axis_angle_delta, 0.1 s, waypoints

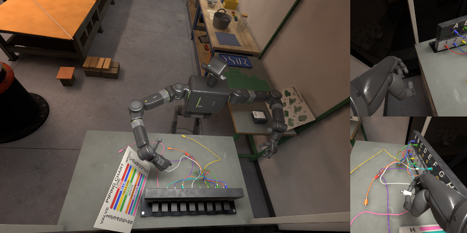R 467 -294 1024, -32 16 -93, 56 83 -5, 2, tips 17 34 106, 19 57 109, 7 45 62, -10 43 56, -22 42 51. L 399 404 1055, 6 -35 -93, -98 -18 0, 15, tips 17 -26 106, 17 -67 108, 7 -44 74, -10 -41 66, -22 -40 59. Base. Camera 818 -396 2057, -56 14 -81, 3 99 15

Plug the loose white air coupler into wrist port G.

right position: 0.4 0.5 0.5; rotation: -0.05 0.05 -1.00 14.5; gripper: 0.0; thumb: 0.1 0.8 -0.3; index: 0.1 -0.9 -0.4; middle: 0.0 -0.1 0.1; ring: 0.0 -0.1 0.0; little: 0.0 0.0 0.0
left position: 0.0 0.0 0.0; rotation: 0.44 -0.90 0.03 0.1; gripper: 1.5; thumb: 0.0 0.0 0.0; index: 0.0 0.0 0.0; middle: 0.0 0.0 -0.1; ring: 0.0 0.0 0.0; little: 0.0 0.0 0.0
base: -0.1 0.0 0.0
